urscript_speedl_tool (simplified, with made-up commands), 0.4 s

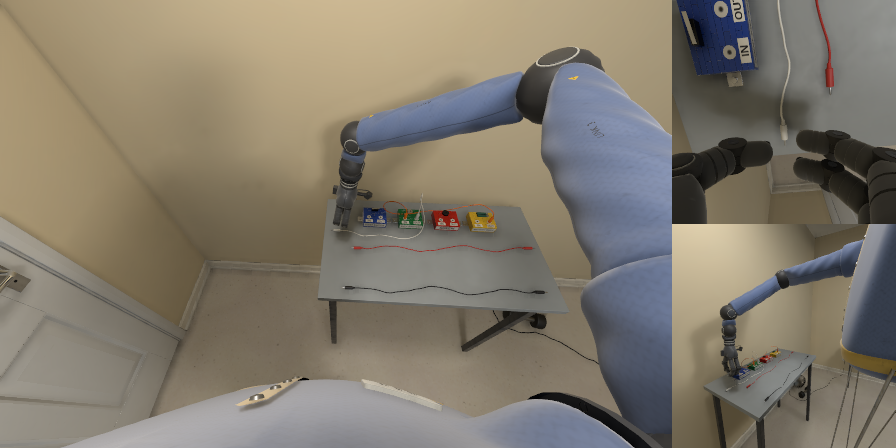R 25 798 638, -9 100 1, -22 -1 -98, 21, tips 0 -23 158, 15 21 160, -15 20 160. Base. Camera 898, 0 80 60, 100 0 0

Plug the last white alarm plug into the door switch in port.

speedl(in_tool([-0.011, 0.003, 0.115, -0.02, -0.05, -0.27]), a=5)
rq_move(220)
set_thumb([0.000, 0.000, 0.000])
set_index([0.000, 0.000, 0.000])
set_middle([0.000, 0.000, 0.000])
set_base([0.000, 0.000, 0.000])
